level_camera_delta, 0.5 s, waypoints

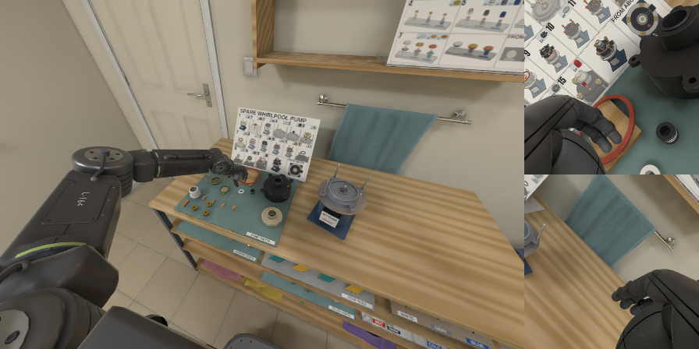R 478 231 146, 0 100 0, 31 0 95, 81, tips 13 -10 103, 18 89 104, 3 90 105, -11 90 102, -24 88 86. L -96 542 553, 0 100 0, -52 0 -85, 34, tips 12 -16 105, 20 -63 106, 5 -63 106, -8 -33 56, -18 -33 50. Base. Head 18 42. Camera 614, 0 67 74, 100 0 0

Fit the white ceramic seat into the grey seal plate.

R500500500500500500500 L500551493499500500501t500500500r500500500l500500500 B500500500
